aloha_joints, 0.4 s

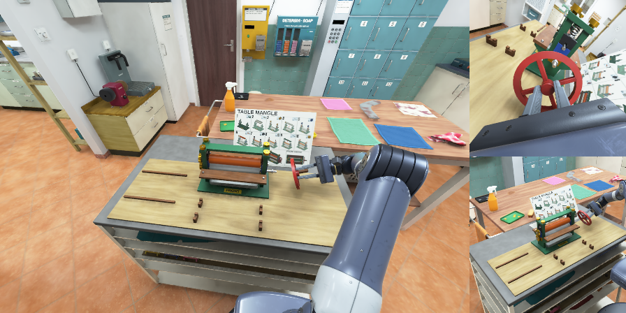R joints 25 61 59 57 98 5, 585 -38 106, 0 92 -39, 67 29 68, 26. Torso joints 488. Base. Camera 25 164 662, 75 10 -66, 14 -99 0
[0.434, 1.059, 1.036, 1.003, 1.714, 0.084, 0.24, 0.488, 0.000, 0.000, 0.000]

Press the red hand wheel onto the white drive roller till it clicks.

[0.421, 1.122, 1.046, 1.136, 1.774, 0.406, 0.15, 0.488, 0.000, 0.000, 0.000]
